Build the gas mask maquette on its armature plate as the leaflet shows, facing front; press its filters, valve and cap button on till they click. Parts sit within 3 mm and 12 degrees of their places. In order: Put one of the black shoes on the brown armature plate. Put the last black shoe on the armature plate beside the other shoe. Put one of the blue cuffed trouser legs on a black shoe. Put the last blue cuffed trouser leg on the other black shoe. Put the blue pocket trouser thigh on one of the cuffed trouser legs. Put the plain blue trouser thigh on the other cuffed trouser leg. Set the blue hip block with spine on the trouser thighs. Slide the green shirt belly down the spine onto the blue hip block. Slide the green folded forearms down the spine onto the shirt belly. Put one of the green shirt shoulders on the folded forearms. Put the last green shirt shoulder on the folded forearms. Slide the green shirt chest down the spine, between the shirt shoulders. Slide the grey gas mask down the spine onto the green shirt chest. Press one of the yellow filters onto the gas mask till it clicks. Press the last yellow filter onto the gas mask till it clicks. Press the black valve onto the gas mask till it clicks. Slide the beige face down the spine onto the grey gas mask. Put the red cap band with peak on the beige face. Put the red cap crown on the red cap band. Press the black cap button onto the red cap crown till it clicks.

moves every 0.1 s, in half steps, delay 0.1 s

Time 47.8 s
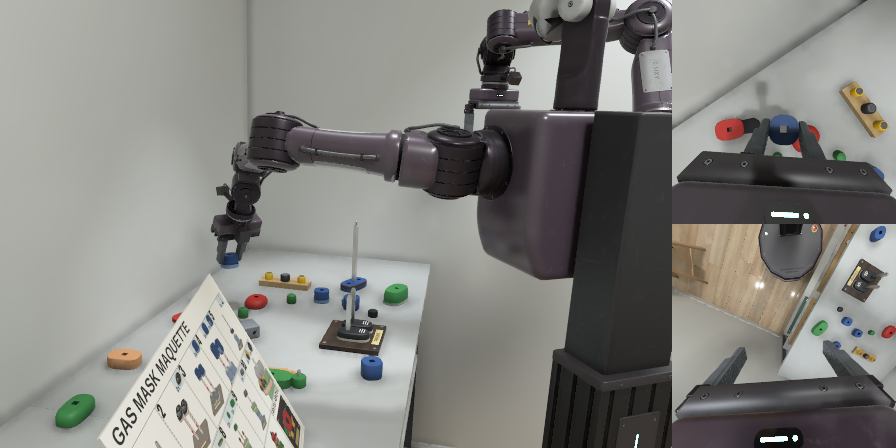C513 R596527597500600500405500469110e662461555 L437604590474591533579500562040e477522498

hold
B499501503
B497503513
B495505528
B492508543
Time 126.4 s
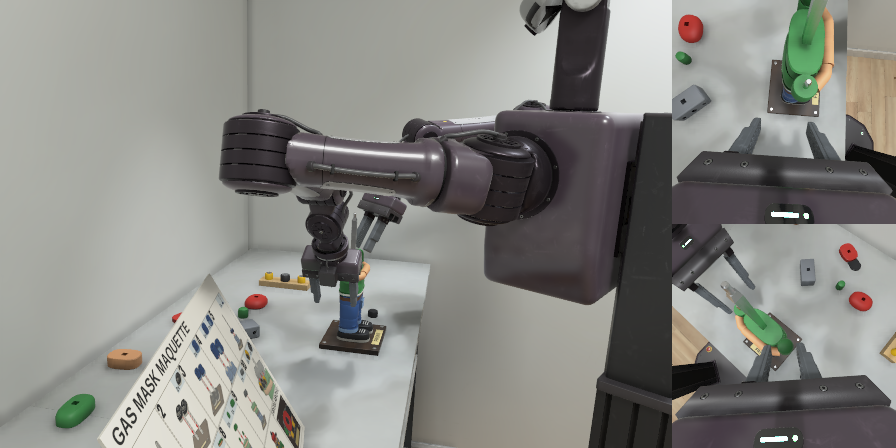C513 R519585559458587473446499584035e621513592 L503604522510589545598500479065e480519423

R559502481 L466500458
R550510481 L470500465
R539512483 L476500474
R527510488 L481498479
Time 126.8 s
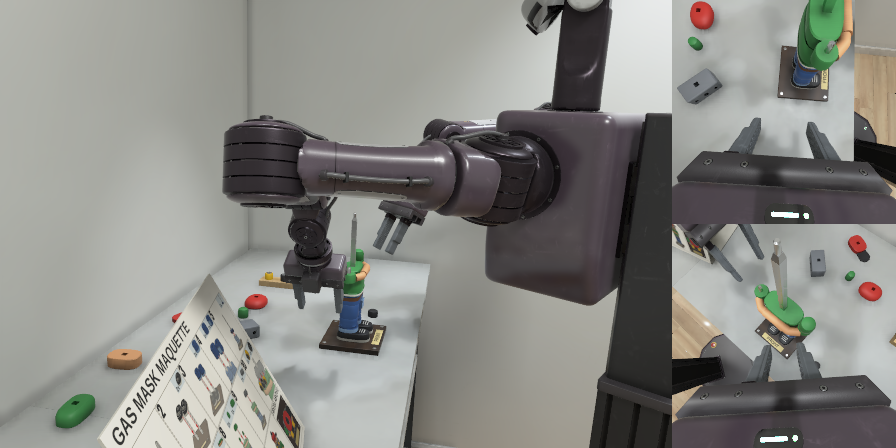C513 R531586555458587473446499584035e632515592 L496604513510589545598500479065e482521411

R516504494 L491498487
R507500496
hold
hold
B500500499
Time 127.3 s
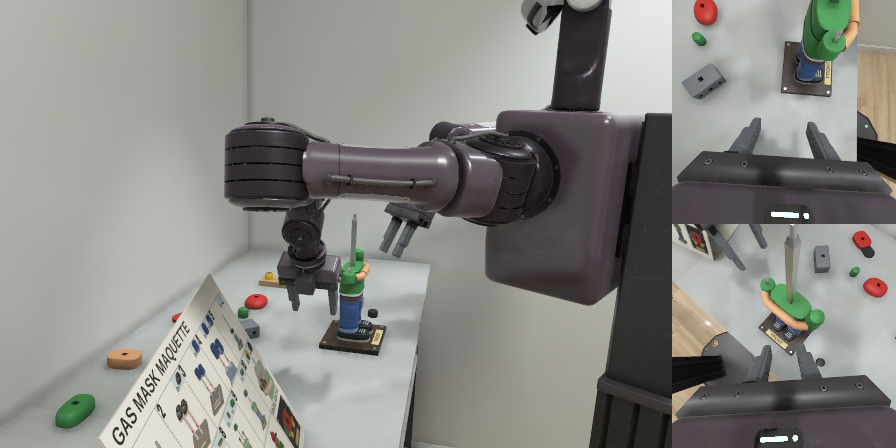C513 R534587554458587473446500584035e635516592 L494604511510589545598500479065e484521408

B497504490
B491511473
L503498497500500500500 B486519456
B483524445
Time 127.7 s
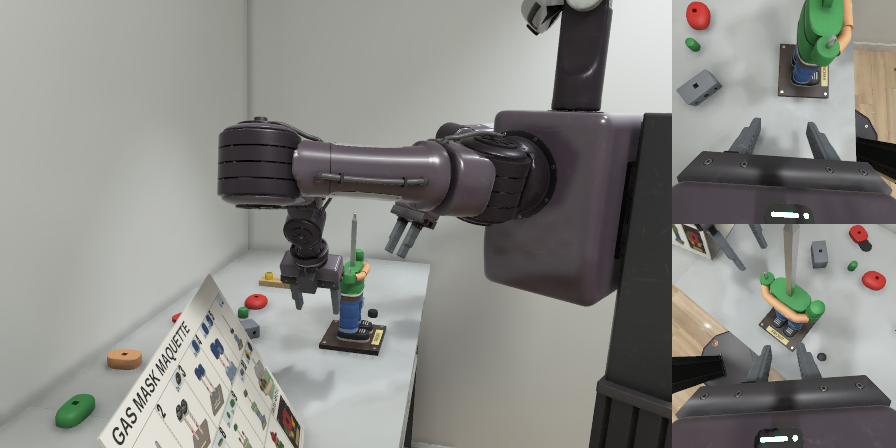C513 R538587555457587475450500587035e639515588 L497604514512589544596500474065e481521410

B482526441
B483524444
B486520453
R500502503 B490513469
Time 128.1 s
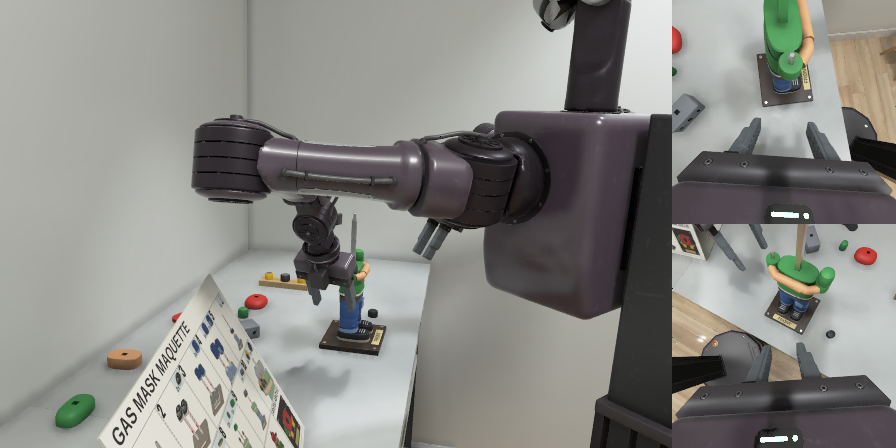C513 R553586550453587483466499594035e658515568 L505604517519589541590500457065e472521419

B496505487
hold
hold
hold
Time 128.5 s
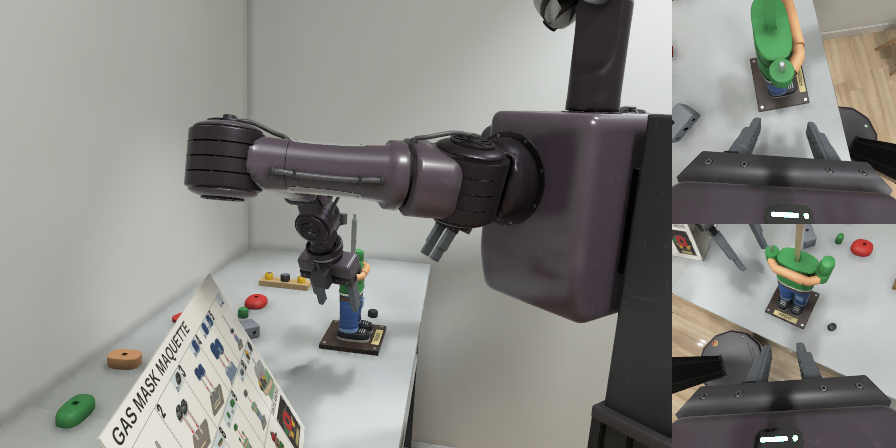C513 R556587550452587485469500595035e663516560 L506604519521589540589500454065e469521423

hold
hold
L500498497
hold
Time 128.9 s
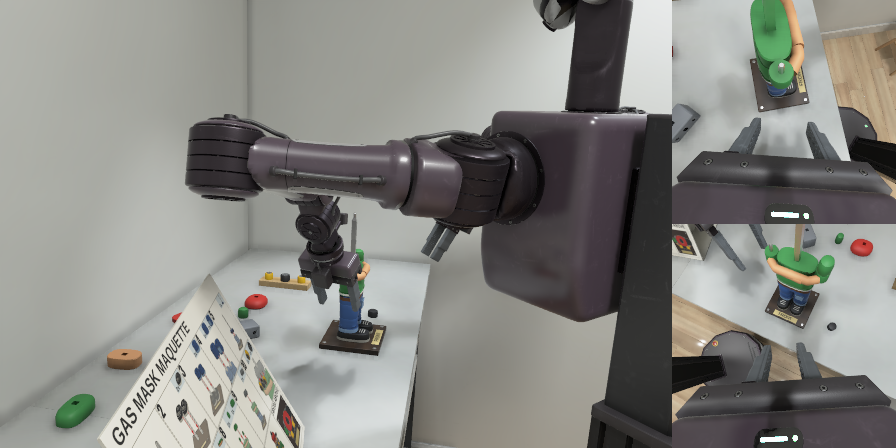C513 R556587550452587485469500595035e663516561 L507604519521589540589500454065e469521423

hold
hold
L482504516499490501487
L460508537497476503500
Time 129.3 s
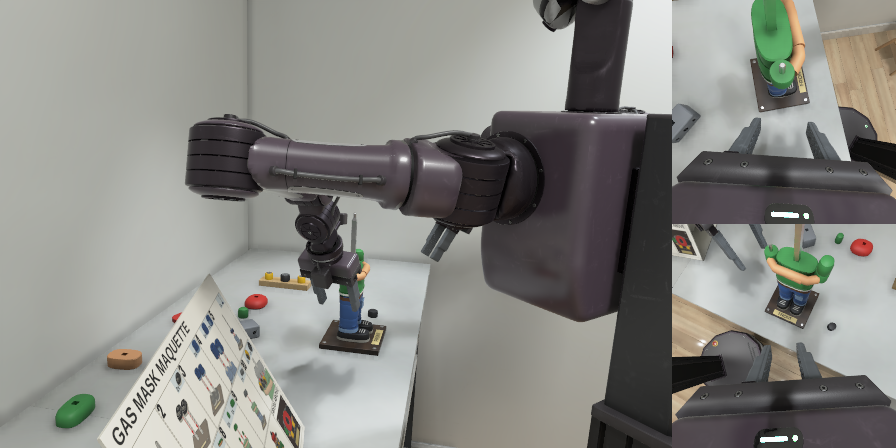C513 R556587550452587485469500595035e663516560 L506604519521589540589500455065e469521423

L440512556496466501500
L425516567496460501500
L415518576499454501500
L411518580500448503500e508502577
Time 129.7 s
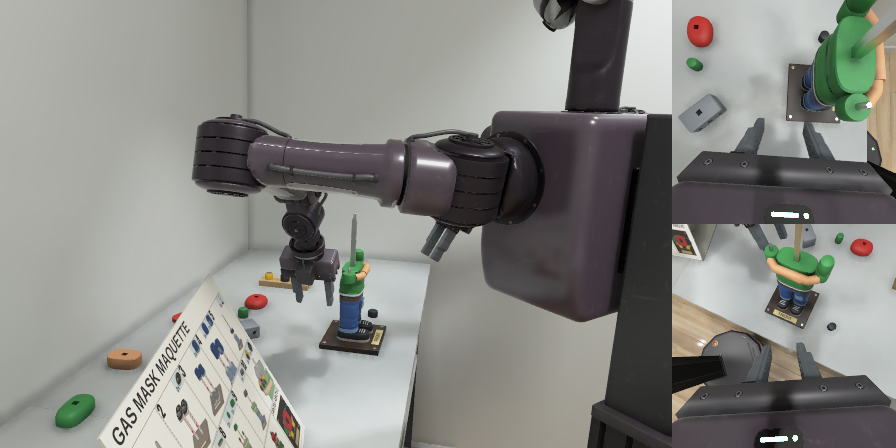C513 R556587550452587485469500595035e663516560 L491608533509591541598499480052e469521433

L408518583501448504500
L409518584504448504500
L412518579507450505500
L416516575508452503500
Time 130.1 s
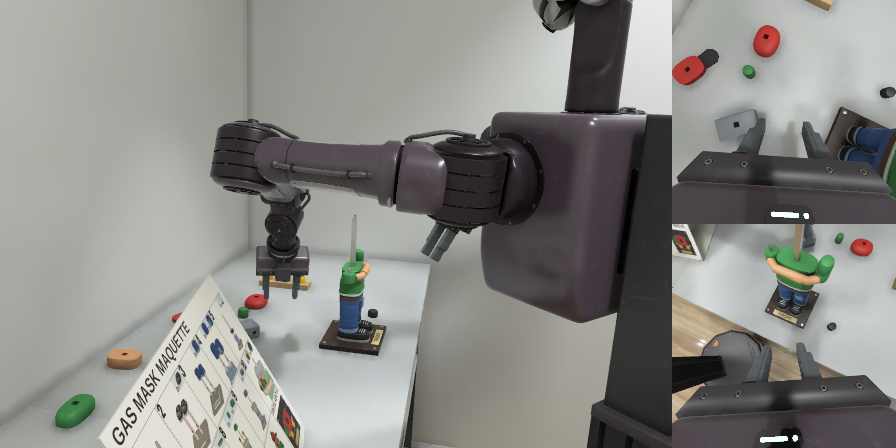C513 R556587550452587485469500595035e663516560 L471613551491590542598501520052e471523449

L425514567508458503500
L436514557508464503500
L449518545508472503500
L462524533506478503500
